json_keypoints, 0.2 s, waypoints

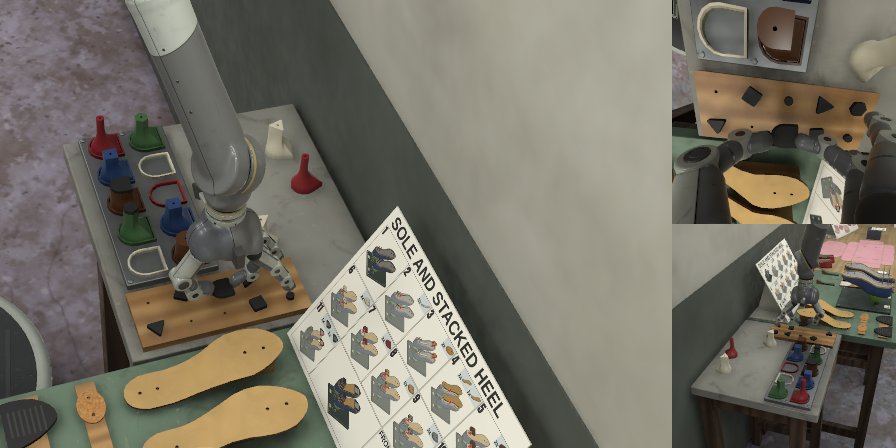R 596 -277 63, 1 0 -100, 97 25 1, 27, tips 0 -26 158, 30 108 169, 0 24 160, -30 103 172. Base. Camera 401 -1342 1437, 22 64 -74, 97 -20 12
{"arm": {"points": [595.1, -276.8, 182.9, 573.3, -282.7, 62.8, 618.7, -271.1, 63.1], "thumb": [0.0, -26.1, 157.9], "index": [30.3, 108.5, 168.6], "middle": [0.0, 24.0, 160.1], "ring": [-30.3, 103.3, 172.2]}, "base": [0.0, 0.0, 0.000]}

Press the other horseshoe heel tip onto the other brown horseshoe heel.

{"arm": {"points": [580.2, -237.7, 205.8, 564.9, -241.7, 85.7, 596.4, -234.1, 85.9], "thumb": [0.0, -20.5, 155.2], "index": [30.3, 100.5, 173.6], "middle": [0.0, 15.8, 156.7], "ring": [-30.3, 97.8, 174.7]}}
